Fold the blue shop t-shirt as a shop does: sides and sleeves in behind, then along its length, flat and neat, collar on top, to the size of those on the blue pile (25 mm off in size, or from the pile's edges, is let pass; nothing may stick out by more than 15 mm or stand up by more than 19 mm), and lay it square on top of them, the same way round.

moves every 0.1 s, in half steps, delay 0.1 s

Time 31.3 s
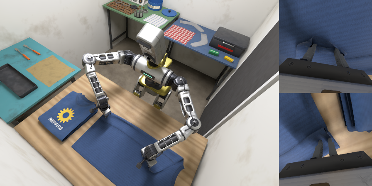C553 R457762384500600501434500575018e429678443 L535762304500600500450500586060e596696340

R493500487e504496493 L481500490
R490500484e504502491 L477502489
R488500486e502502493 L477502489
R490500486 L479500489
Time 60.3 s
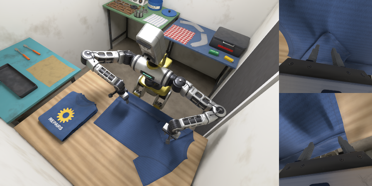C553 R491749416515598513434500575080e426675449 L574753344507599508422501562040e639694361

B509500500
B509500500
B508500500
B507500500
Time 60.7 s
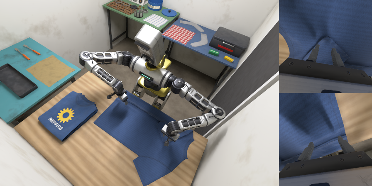C553 R489749412515598514434500575080e424675445 L572753340507599508422501562040e637694357

B505500500
hold
hold
hold
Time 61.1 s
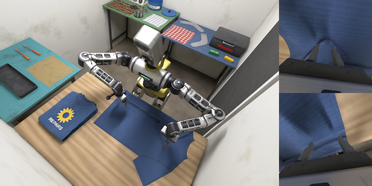C553 R488749411515598514434500575080e423675444 L571753339507599508422501562040e636694356

hold
hold
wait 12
R484500487500512502496 L486500479500514502500
R469500475499526504491 L471498460500530502497
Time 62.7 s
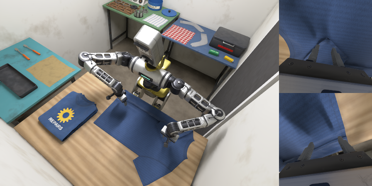C553 R488749411515598513435500576080e423675444 L571753339507599508423500563040e636694356

R461502468499530504500 L465498451499536502500
R461502468500530506495 L465498451499534502500
R462500470500530506500 L467498451499534502500
R462500470500530506496 L467500451499534504500
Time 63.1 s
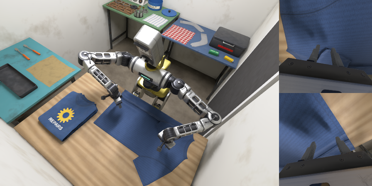C553 R480750404514599510454498589066e422675446 L564753328507600506441499581037e629695350

R464502470499530504500 L468500452499534504500
R464502470499530504495e502492501 L468498452499534502500
R462502470500530506500e502492500 L465498451499534502500
R463500468500530506496e501496498 L465498451499534502497
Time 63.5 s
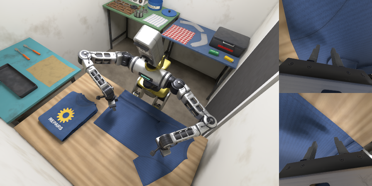C553 R472750397512599506475497597057e422675448 L557753317506600504464498593037e621697345

R463500468499530504500 L465500451499536504500
R464500470499530504495 L468500452499536504500
R464500470500530506500 L468498452499534502500
R464502470500530506496 L467498451499534502500e452494483
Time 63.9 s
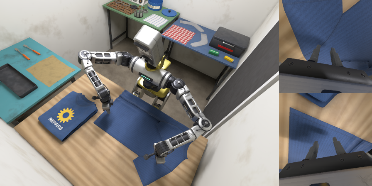C553 R463750389509600503501497600048e422674447 L549752305505600502494498600034e609698339

R462502470500530506500 L465498451499534502500
R462502470500530506495 L468498452499534502497
R462500470499530504500 L468500452499534504500
R464500470499530504496 L467500451499536504500
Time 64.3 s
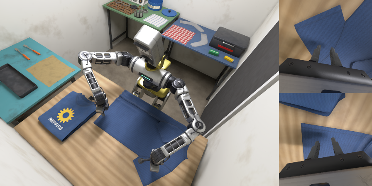C553 R455750383505600501524498597039e423675445 L542752294503600501519498598031e599697336

R464502470500530506500 L465498451499536502500
R462502470500530506495 L466498453499534502500
R461500468500530506500 L468498452499534502500
R466502471499528504500e509496479 L468500454499532502500
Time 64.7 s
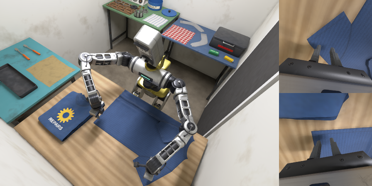C553 R448750377502600500543499590030e424675442 L536752285501600501541499591031e589697335

R475514482499518502500 L477512467499522502500
R485526489499508502500 L489524482
R491532496500504500500 L495528489498504500500
R493532496500502500500 L494528491
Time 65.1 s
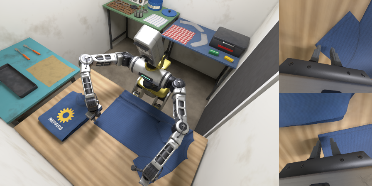C553 R443754373500600500554500584030e425676439 L532755279500600501553500585031e577698335

R491532496500502500500 L492528492500504500500
R493530496500504500500 L494526491
R495518497 L497516495
hold
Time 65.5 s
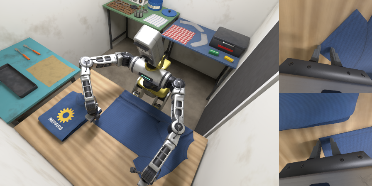C553 R441761372500600500556500583030e425680437 L531761277500600501555499583031e572700335

hold
R502500500 L501502498
R505504495 L508506492
R505510488 L513512486
R504512491 L510518489
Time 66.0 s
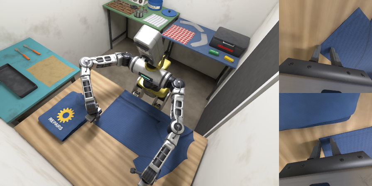C553 R442761371500600500556500583030e425680437 L531761276500600500555500583031e571701336

R501508498 L503520495
R500504500 L500514500
L500514500500500500497
L502510500
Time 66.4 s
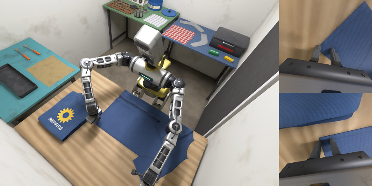C553 R442763370500600500556500583030e426681435 L533764275500600500555500583031e569702336

R500504498
L502508500
hold
R500502500
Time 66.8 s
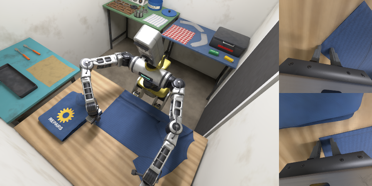C553 R442763370500600500556500583030e426682435 L532764274499600500555500583028e569702336

hold
hold
R502502500500500500493 L502508501500500498496
R502502501 L503508503500500498490
R503502503500500500497 L505508505
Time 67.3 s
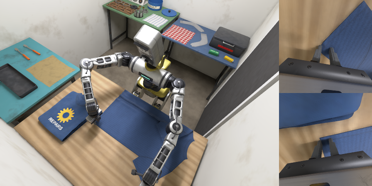C553 R443763371500600500556500583023e426681435 L533764275500600500555500583019e570702336

R503502503500500500490 L505508505500500500497
R503502503500500500495 L505508505
R503502503500500500493 L505508505502500500496
R503502503500500500496 L505508505
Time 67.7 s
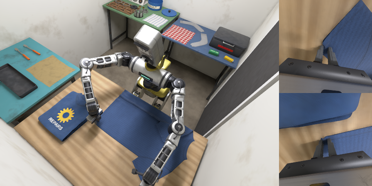C553 R443763371500600500556500583013e426681436 L533764275499600500555501583012e573702336

R501502504500500500505 L505508505500500498497
R501502504 L505508505
R503502503500500500497 L505508505502500500497
R503502503 L505508505502500500500
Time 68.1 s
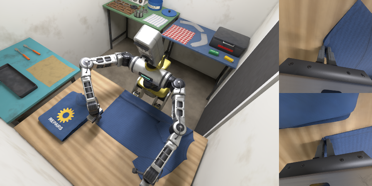C553 R444763372500600500556500583004e425681436 L534764276500600499555501583002e575702335

R503502503 L505508505
R503502503 L506508507
R503502503
hold
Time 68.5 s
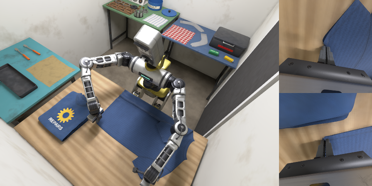C553 R444763373500600499556500583004e425681437 L534764277499600499556501583002e577702335

L503508503
hold
hold
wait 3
R504490507499500502500 L509490510500500500500
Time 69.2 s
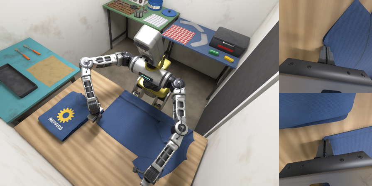C553 R444763373500600499556500583004e425681437 L534764277499600499555501583002e578702335

R510480514497500505500 L517474518498500500500
R512472516495500505500 L520460522495500503500
R510474516493500504500 L516458525495500503500
R510474516493500504500 L514460523495500503500
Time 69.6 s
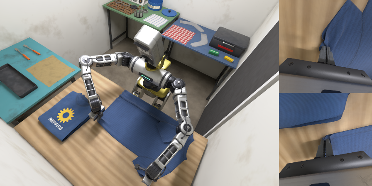C553 R446760376497600497556504583004e424678440 L537759281498600497556503583002e587701335

R512476516493500504500 L516462521495500503500
R512476516495500505500 L517464520497500503500
R510476516495500505500 L516464523497500505500
R510478516493500506500 L514464523495500505500
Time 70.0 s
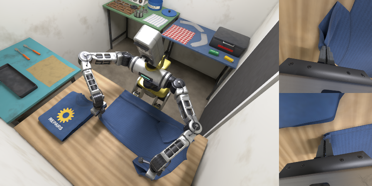C553 R449754380494599491555511583004e423673446 L541749286496600493555508583002e600698336

R512480516493500504500 L516464523495500503500
R512480516493500504500 L516466521495500503500
R512480516493500504500 L516466521495500503500
R513482517495500505500 L516466521495500503500
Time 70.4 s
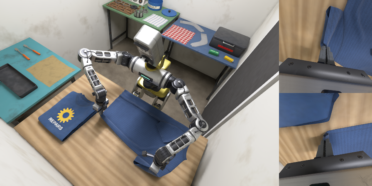C553 R451749383490598485555517582004e422671451 L544742291493599488555514582002e608695339

R510484516495500505500 L516468521495500505500
R512484516493500504500 L516470521497500505500e532484511
R512484516493500504500e502484516 L516468523497500503500
R510486516495500505500 L514468523495500503500
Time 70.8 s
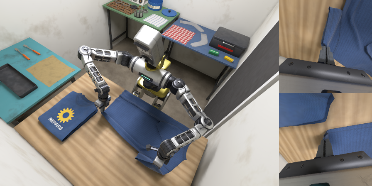C553 R453745387487597480554523581004e422668454 L547734296489598484554519582002e615692341

R512488516495500505500 L516472521495500503500
R513490517493500504500 L516472521495500503500
R510490516493500504500 L514474521495500503500
L509484512
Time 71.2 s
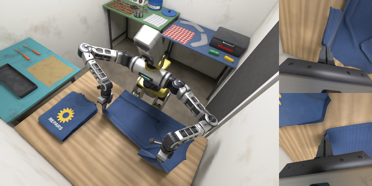C553 R456743390484596475553529579004e422667457 L550728301487597480554524581002e620691344

R502500501
L500500500
hold
hold
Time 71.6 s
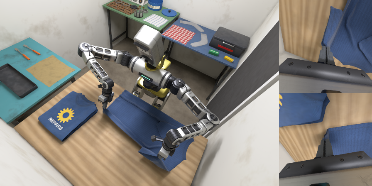C553 R456742391483595475553530579004e422666457 L551727302487597479554525581002e621691345

hold
hold
R498500499 B499500500
R497500497 B497500500
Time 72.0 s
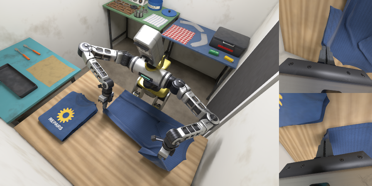C553 R456742391483595475553530579004e422667457 L551727302487597479554525581002e621691345

R495500495 B496500500
R494500491 B495500500
R493500489 B494500500
R491500488 B492500500
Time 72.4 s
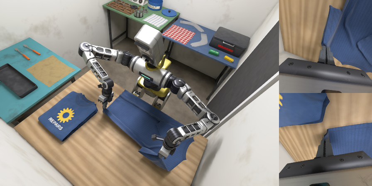C553 R456742391483595475553530579004e423667458 L552727303487597479554525581002e622691346

R490500486 B491500500
R490500484 B490500500
R487498481 B489500500
R485498481 B488500500
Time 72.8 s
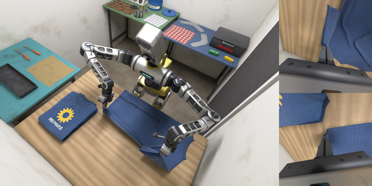C553 R456743391483595475553530579004e425667460 L554727306487597479554525581002e624691349

R484500479 B487500500
R484500477 B486500500
R484500475 B485500500
R482500476 B485500500
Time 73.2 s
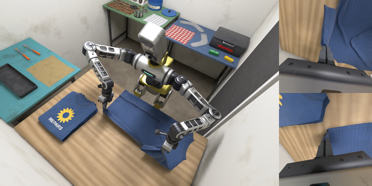C553 R456742391483595475553530579004e428668462 L557727311487597479554525581002e627691354

R482500476 B484500501
R481500474e505496486 B484500501
R481500474 B484500500
R479498472 B483500500
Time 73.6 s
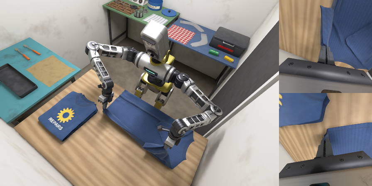C553 R456742391483595475553530579004e434668466 L562727318487597479553525581002e632691361

R481500472 B483500500
R481500474 B483500500
R479500474 B484500500
R481500474 B484500500
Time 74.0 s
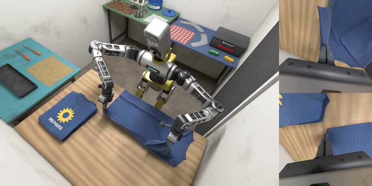C553 R456742391483595475553530579004e438669468 L565727323487597479554525581002e635691366

R483500473 B484500500
R481500474 B484500500
R482498476 B485500500
R484500477 B486500500
